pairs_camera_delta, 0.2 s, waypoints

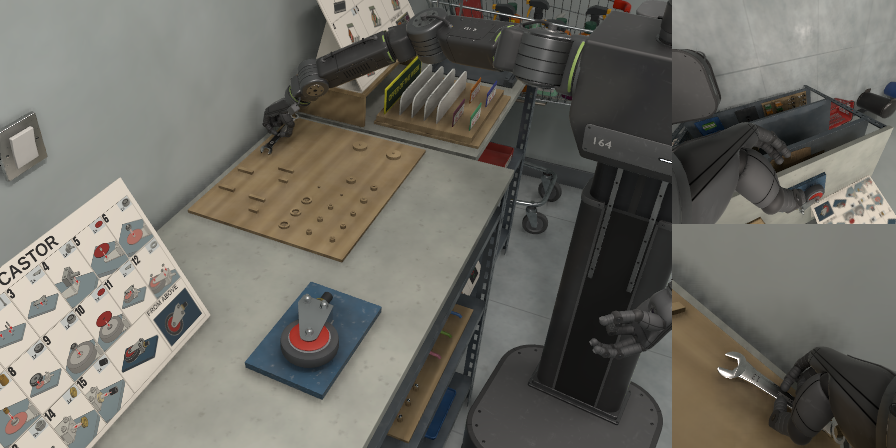R -144 -221 1792, 0 79 61, -87 -30 39, 3, tips 14 27 90, 16 47 92, 5 38 53, -9 36 47, -18 35 42. L 398 164 1063, -100 5 -6, 0 -80 -61, 40, tips 13 -13 104, 20 -65 105, 5 -65 105, -8 -33 56, -18 -33 50. Base. Camera 938, 0 -79 -61

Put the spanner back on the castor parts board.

R: position x=+0 y=+10 z=+7 rotation rx=-0.4 ry=-0.2 rz=-0.4 grip=-3 thumb thumb_x=+2 thumb_y=+8 thumb_z=-5 index index_x=+1 index_y=-6 index_z=-3 middle middle_x=+0 middle_y=-1 middle_z=+1 ring ring_x=+0 ring_y=+0 ring_z=+0 little little_x=+1 little_y=-1 little_z=+1 | L: position x=+0 y=+0 z=+0 rotation rx=-0.1 ry=-0.1 rz=+0.2 thumb thumb_x=+0 thumb_y=+0 thumb_z=+0 index index_x=+0 index_y=+0 index_z=+0 middle middle_x=+0 middle_y=+0 middle_z=+0 ring ring_x=+0 ring_y=+0 ring_z=-1 little little_x=+0 little_y=+0 little_z=+0 | base forward=+0 left=+0 turn_left=+0.0
